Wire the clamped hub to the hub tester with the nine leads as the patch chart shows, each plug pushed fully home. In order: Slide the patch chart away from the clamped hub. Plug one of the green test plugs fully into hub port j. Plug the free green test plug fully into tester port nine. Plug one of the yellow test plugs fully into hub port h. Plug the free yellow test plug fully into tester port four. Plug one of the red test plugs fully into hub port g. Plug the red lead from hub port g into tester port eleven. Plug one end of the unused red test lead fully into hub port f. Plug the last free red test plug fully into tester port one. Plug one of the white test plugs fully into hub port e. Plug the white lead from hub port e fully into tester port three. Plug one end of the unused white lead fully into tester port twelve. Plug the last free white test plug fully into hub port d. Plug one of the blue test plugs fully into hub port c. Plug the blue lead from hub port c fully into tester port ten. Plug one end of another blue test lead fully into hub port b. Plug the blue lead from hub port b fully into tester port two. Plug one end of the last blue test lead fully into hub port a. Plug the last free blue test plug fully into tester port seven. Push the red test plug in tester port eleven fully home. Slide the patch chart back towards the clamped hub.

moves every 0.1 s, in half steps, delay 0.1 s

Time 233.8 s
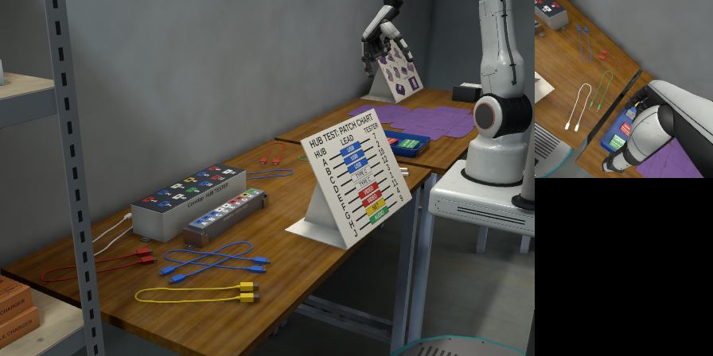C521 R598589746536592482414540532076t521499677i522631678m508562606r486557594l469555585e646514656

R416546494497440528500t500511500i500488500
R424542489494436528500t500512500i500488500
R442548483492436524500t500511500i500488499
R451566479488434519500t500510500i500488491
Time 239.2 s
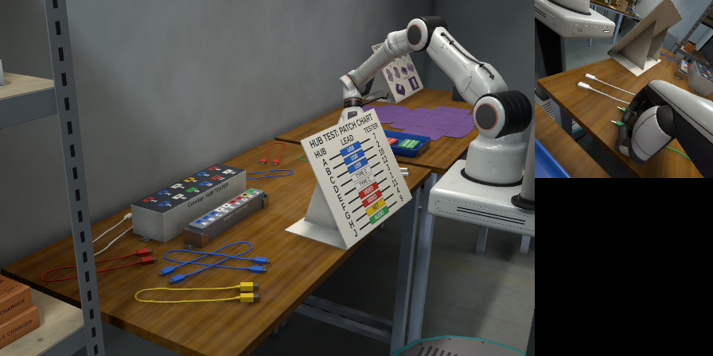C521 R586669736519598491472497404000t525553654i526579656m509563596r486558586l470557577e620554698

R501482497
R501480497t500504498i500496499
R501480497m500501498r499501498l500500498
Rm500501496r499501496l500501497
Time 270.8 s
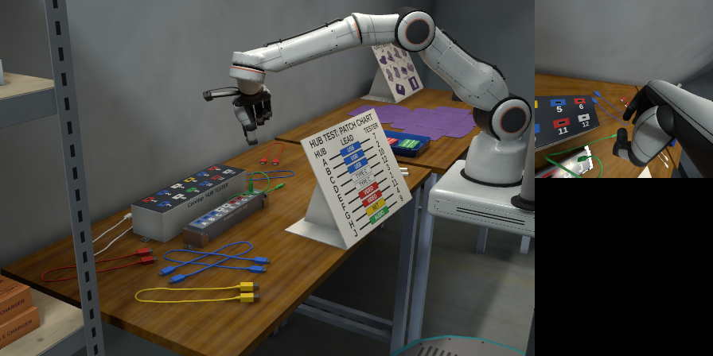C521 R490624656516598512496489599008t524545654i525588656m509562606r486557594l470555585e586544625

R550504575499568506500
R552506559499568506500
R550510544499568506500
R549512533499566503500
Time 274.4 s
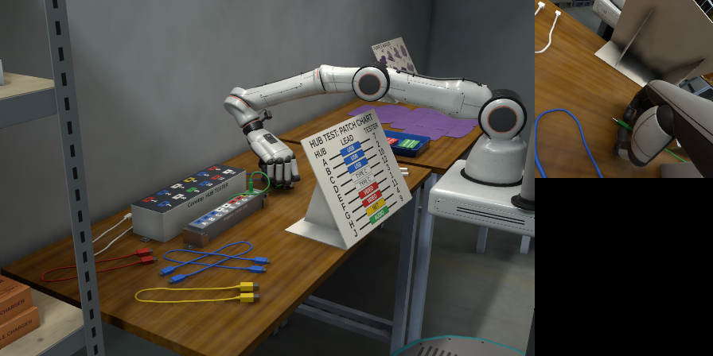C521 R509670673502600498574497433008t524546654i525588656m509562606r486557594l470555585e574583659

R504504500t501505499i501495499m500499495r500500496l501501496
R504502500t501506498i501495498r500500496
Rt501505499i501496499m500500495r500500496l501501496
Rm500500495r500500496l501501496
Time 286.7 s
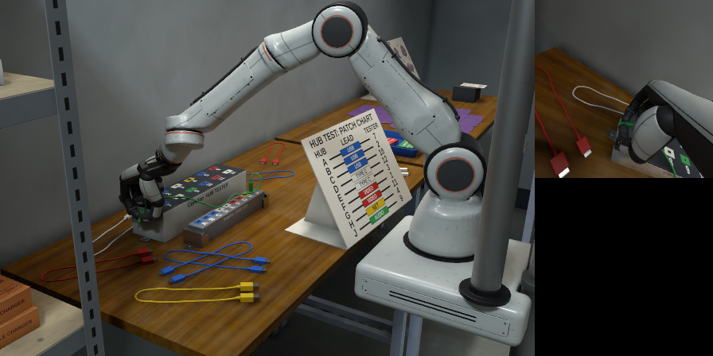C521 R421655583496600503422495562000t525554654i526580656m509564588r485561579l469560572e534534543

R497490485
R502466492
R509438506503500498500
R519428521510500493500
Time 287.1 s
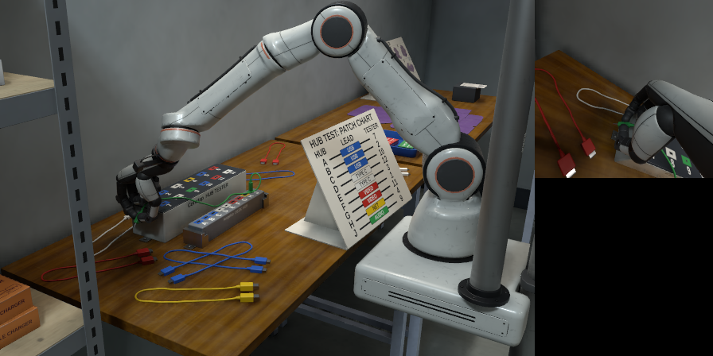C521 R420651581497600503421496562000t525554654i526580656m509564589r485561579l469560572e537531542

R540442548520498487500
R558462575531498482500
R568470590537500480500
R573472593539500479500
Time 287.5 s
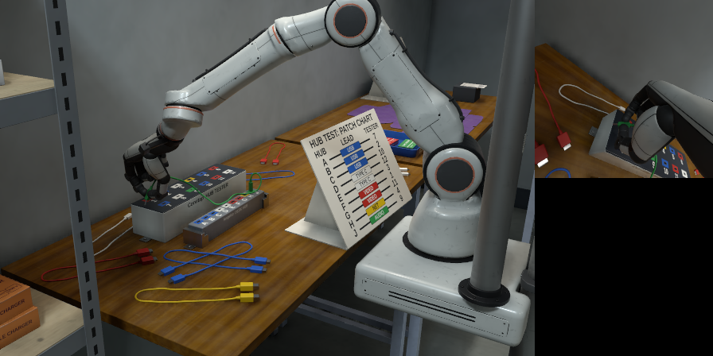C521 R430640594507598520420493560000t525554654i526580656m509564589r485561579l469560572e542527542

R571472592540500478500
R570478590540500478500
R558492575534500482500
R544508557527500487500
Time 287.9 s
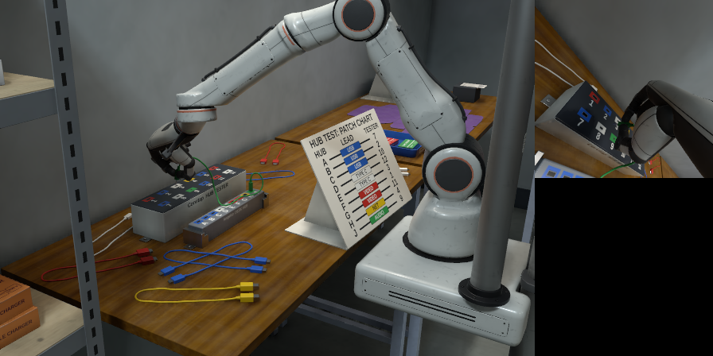C521 R445635614521587545419489558000t525554654i526580656m509564589r485561579l469560572e545525543

R527526533516500492500
R511532512
R503522501
R502506499
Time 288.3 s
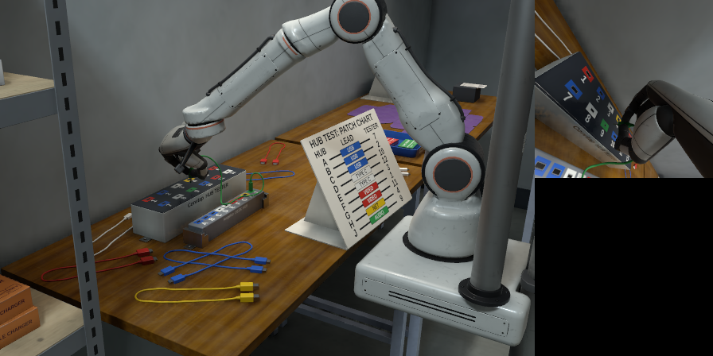C521 R450640620525581553418488557000t525554654i526580656m509564589r485561579l469560572e542528545

hold
hold
R501498494508498490500
R499500488512498482500
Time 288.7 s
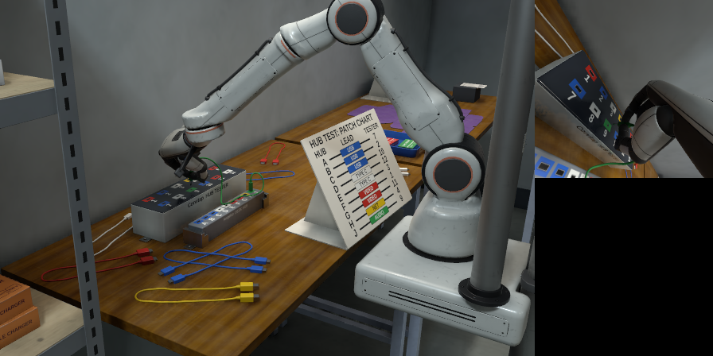C521 R450640620526580554418488557000t525554654i526580656m509564589r485561579l469560572e542528544

R499508488509500484500
R501514494506500491500
R504514499
R503510501
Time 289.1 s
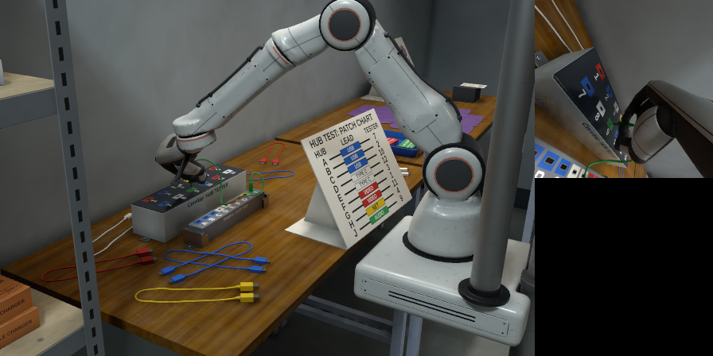C521 R450642619533574559417493555000t525554654i526580656m509564589r485561579l469560572e538531544

R503504501
hold
hold
hold
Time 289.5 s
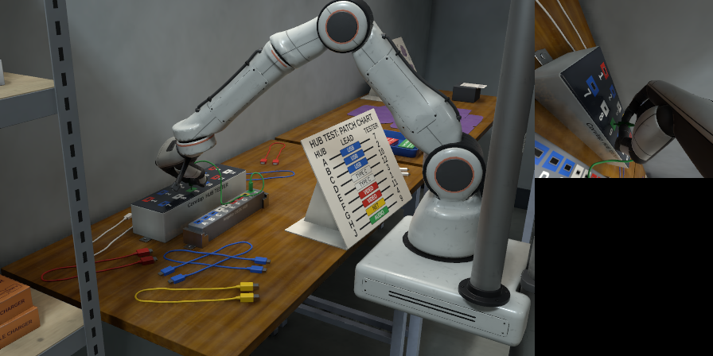C521 R449643619533574559417493555000t524554653i526580656m509564589r485561579l469560572e537531544

R504502502
R503504501
R503504501
hold
hold
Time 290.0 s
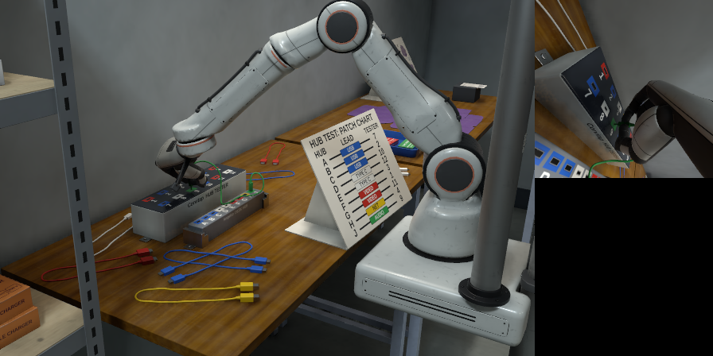C521 R449643619533574559417493555000t524554653i526580656m509564589r485561579l469560572e537531544

R504506502
R506510501
R506512501
R506514501
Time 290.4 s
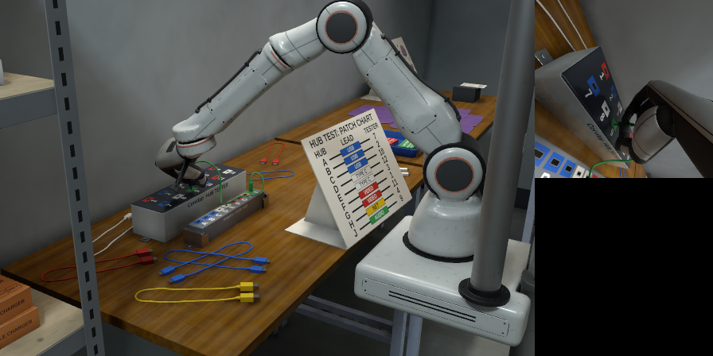C521 R449644619533574559417493555000t524554653i526580656m509564589r485561579l469560572e537532544

hold
hold
hold
R504504502t502506498i501494497
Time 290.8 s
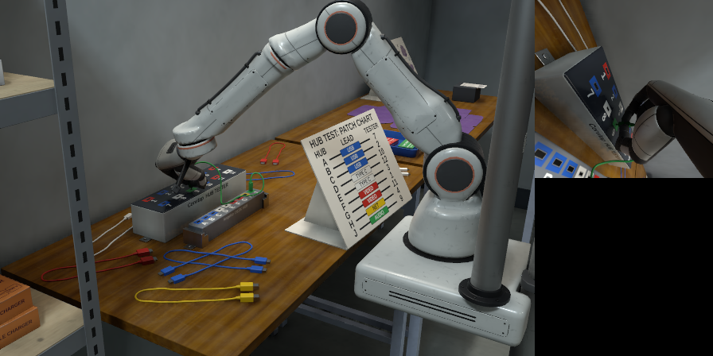C521 R449644618532574559417492555000t523554653i526580656m509564589r485561579l469560572e537532544

R504498502t500501500i500498500
Rt500499500i500501500
R504498502t500499500i500502500
Rt500498500i500502500
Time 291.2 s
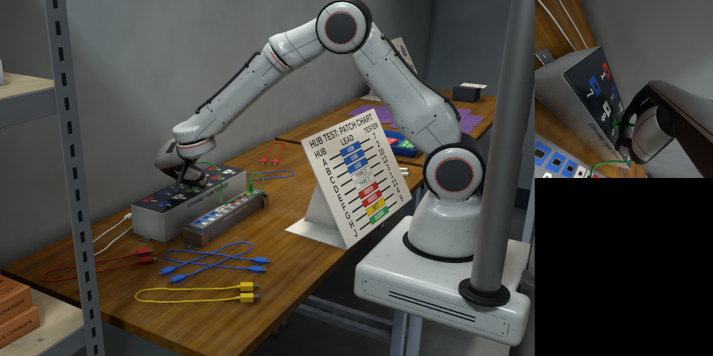C521 R449644619533574559417493555000t523552653i526581656m509564589r485561579l469560572e537532544

Rt500498500i500503500
Rt500498500
hold
Rm500499504r500499502l500499502
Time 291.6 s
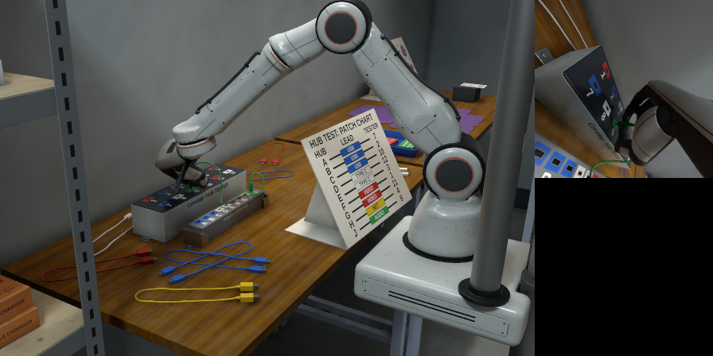C521 R450644619533574559417493555002t523550653i526584656m509564589r485561579l469560572e537532544

Rt501498500i500501500m500499508r501495505l501496504
Rt501498501i499501500m500499508r501497508l500498506
Rm500500509r501499505l501497505
R503496501497500502500m500500503r500500504l501499507
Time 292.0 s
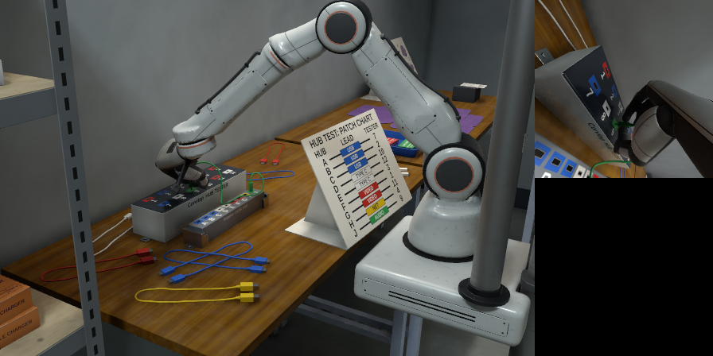C521 R449644619533574559417493555004t524548654i525585656m509562598r486557587l469556578e537532544

R504492502486502512500m500500503r499500503l501499506
R505486504474502522500m500500504l500501504
R509484506466502528500r500500503l501500502
R509484506463502527500m499500505r500500503l501500501
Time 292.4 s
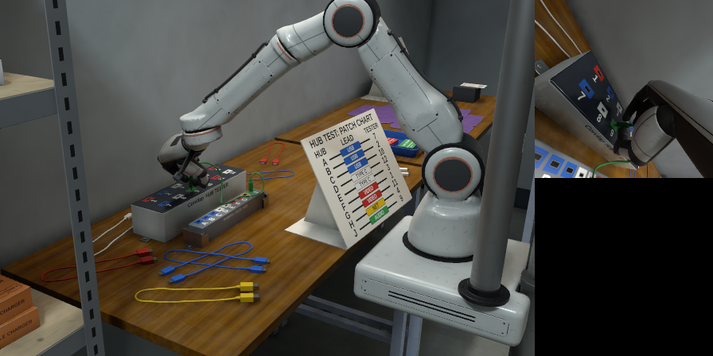C521 R449643618523586546419491558004t524548654i525585656m509562603r486557590l469556584e544527546

R506484506463502527500m499500505r500500503
R504484507466502528500m499500505r500500503
R506490506479502519500
Rm500501502r500500501
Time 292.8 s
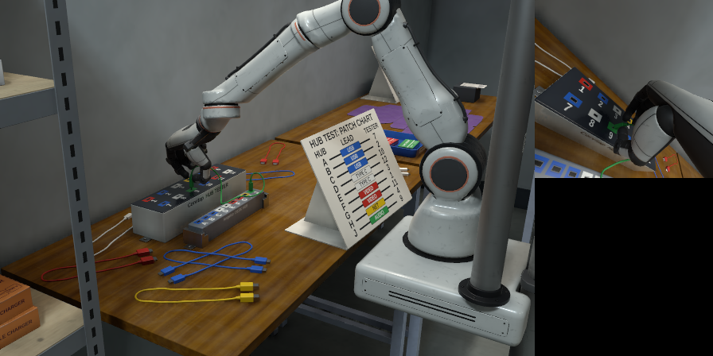C521 R449641618507596525421490561004t524548654i525586656m508561607r486557594l470555584e551523549

hold
R503498501498500501500
R503498501m500501500
hold
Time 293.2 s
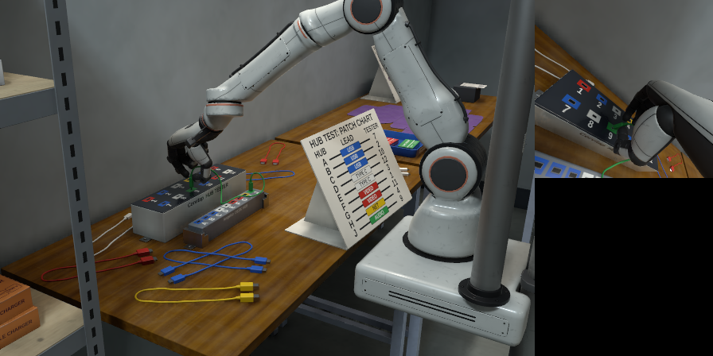C521 R449641618507597524421490561004t524548654i525586656m509562607r486557594l470555584e551523549

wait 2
Rm500501500
Rt500504500i500497500m500500499
Rt500505500i500496500
R503496501i500495500
R503498501t500503500i500495500
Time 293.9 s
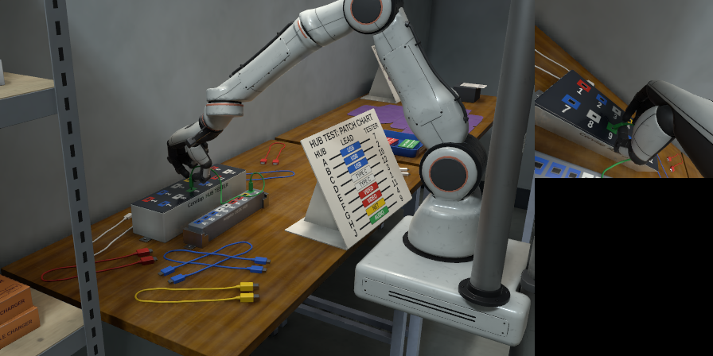C521 R449641618507597524421490561000t524552654i525583657m509562605r486557594l470555584e551523549

Rt500503500i500495500
Rt500498500i500495500
R502498499t500499499i500498499
Rt501503498i501496497m500500498r500500498l500500499
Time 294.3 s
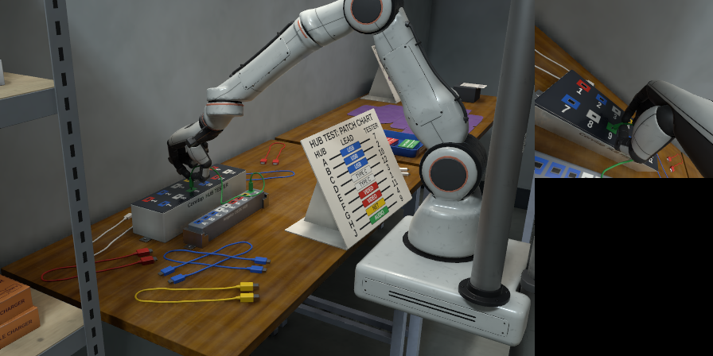C521 R449641618507597524421490561000t524552655i526579657m509562605r486557594l470555584e551523549

Ri501496498m500500497r500500497l500500498
Rt501505499m500500496r500501496l500501497
Rm500500497r500501497l501501497
R503498501t501505498i501495497m500500497r500501497
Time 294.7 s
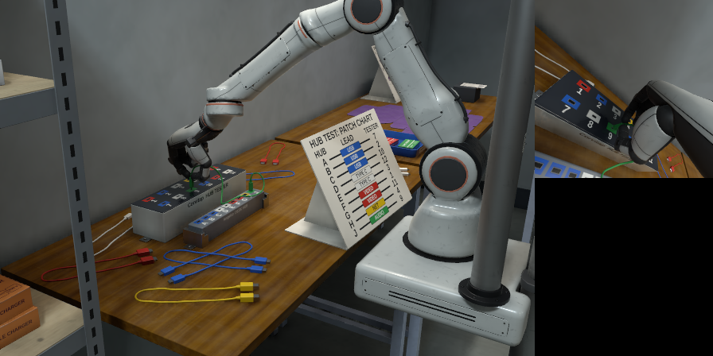C521 R449641618507597524421490561000t524553654i526579657m509562602r486558590l469556582e551523549

Rt501506498l500500498
Ri501494497m500500498r500500498l500500498
Rt501507497i501493496m500500498r500500498
R503500501
R503506501
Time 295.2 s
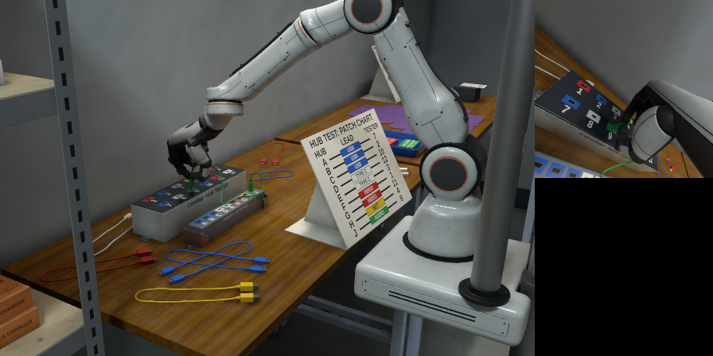C521 R449641618507597524421490561000t524553654i526579657m509562598r486558587l470557579e552523549

R503510501t501509496i501491495m500500498r499501498l500501499
R503516498501500502500
R505520497
R506522498501500502500t502510496i502490495m500501498r500501498l501500498
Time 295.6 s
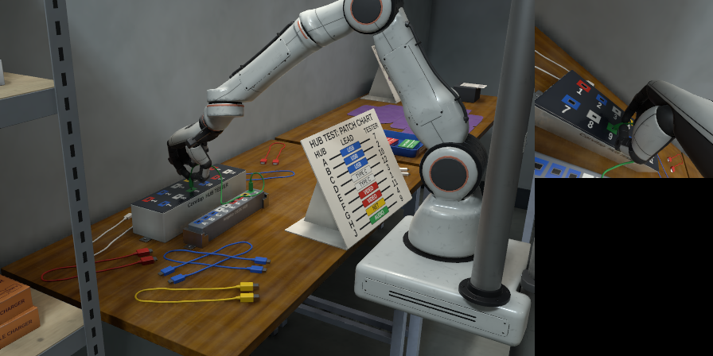C521 R449642618505597525421489561000t524554654i526579656m509562596r486559586l469558578e551523549

R506522498503500501500
R506526498503500501500t502511495i502488494
R506528498501500502500
Rt503512495m500500499r500501499l500501499
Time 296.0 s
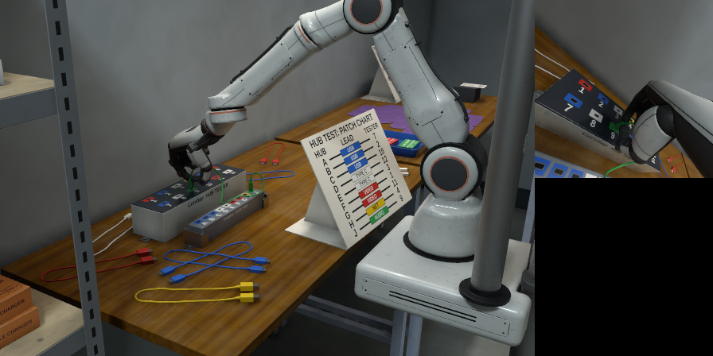C521 R449644618504596526422487561000t523554653i526579656m509563594r486559584l470558576e550524549

Rt503513495i503487494m500500499r500501498
hold
Rt503514494i503486493m500500499l501500499
Rt503514493i502485492r500501498l501500499
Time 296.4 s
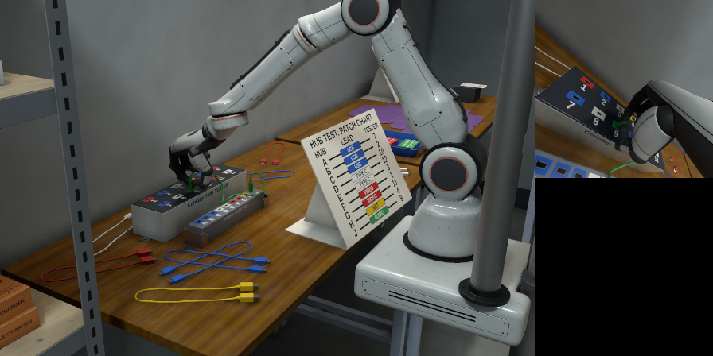C521 R450645618503596526422486561000t524554654i528579656m509563592r486560582l469559575e550524549

R503502498i501486493m500500498l500501498
R503500498t502512494i499487493m500501498r499501498
R503498498t502512495i499488494
R503496498t502511495r499501499l500500499
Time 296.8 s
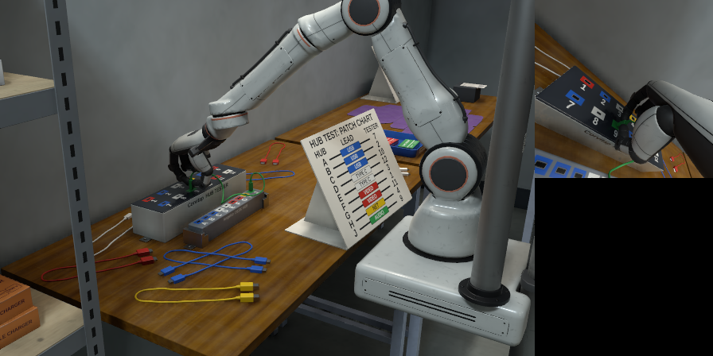C521 R450645618504596526422487561000t524554654i526579656m509564590r486561580l469559573e550524549

Ri502489494
hold
Ri501489494r500500499
Rt502510495m500500499
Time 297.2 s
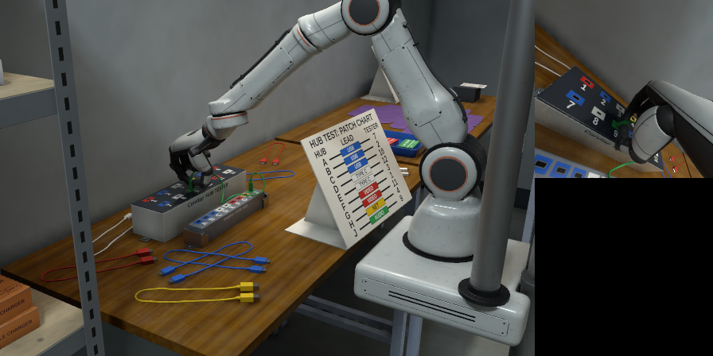C521 R450645618504596526422487561000t524554654i526579657m509564590r485561580l468559572e550523549

Ri502489495m500499500
R502496499t501504497i501495496m500498504r500498503l501498503
Rt501496500i500503499m500496508r500498505l502496506
Rt501492501i499508500m500500510r500497512l501498508
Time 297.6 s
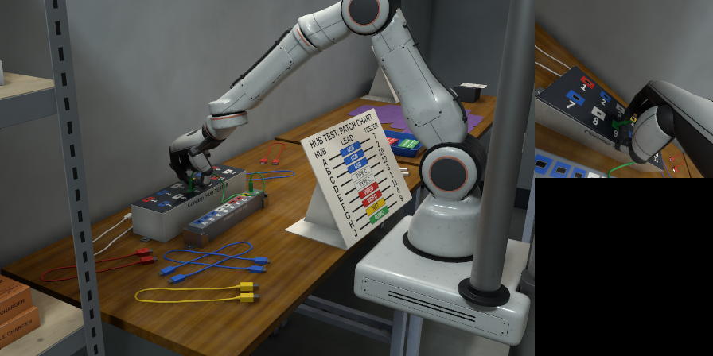C521 R450645618504596526422487561000t524553654i526580656m509563591r486560581l469558574e550524549

Rt500492500i499508500m500500509r500498510l501499505
Rt500495500i499506500m499500507l501500503
Ri500501500m499501507r500500503l501500502
Rm499501508r500500502l500500502
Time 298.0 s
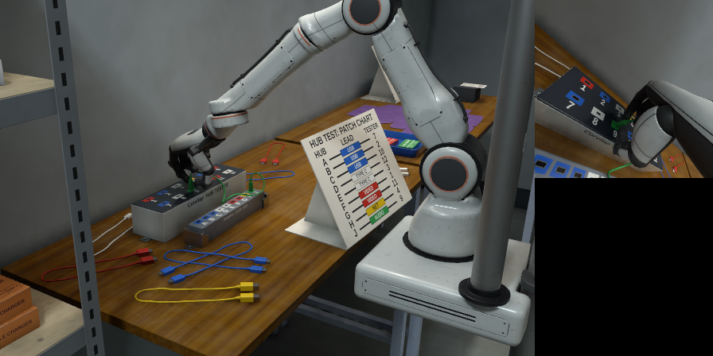C521 R450645618504596526422486561008t524546654i525588656m509561601r486557592l470556581e551523549

Rm500502508l500500503
Rm500501507
R503502501
Rm500501502
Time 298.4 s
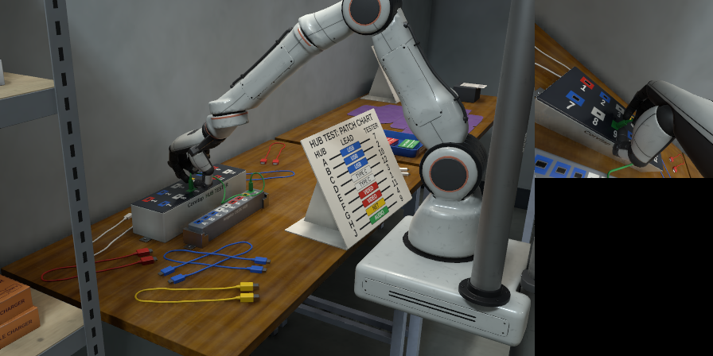C521 R450645618504596526422486561008t524545654i525588657m509562609r486557594l469556584e551523549

R503500501
R503498501m500501501
R502494499m500501500
R498488497
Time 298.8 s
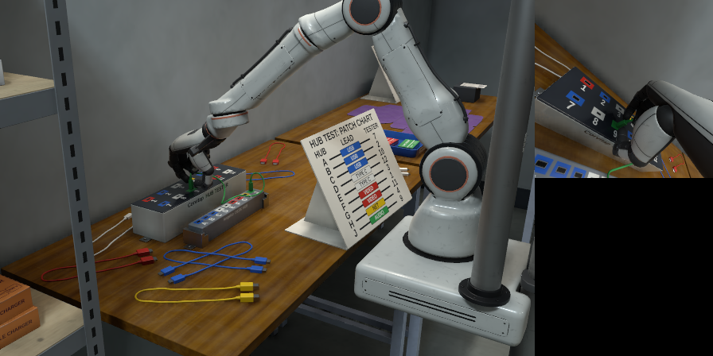C521 R450644618504596526422486561008t524545654i525588657m509562609r486557594l469556584e551523549

R497478495m500500499
R494466492
R494452487m500500498
R493430486m500500498
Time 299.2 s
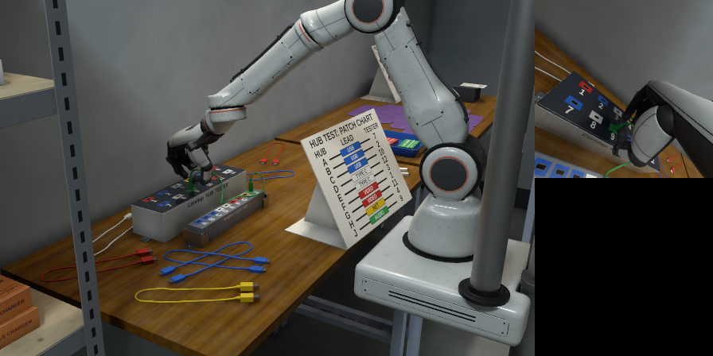C521 R448639616503596526422486561008t524545654i525588657m509562608r486557594l469556584e553521547

R494418487
R494420492
R496436493
R498464497
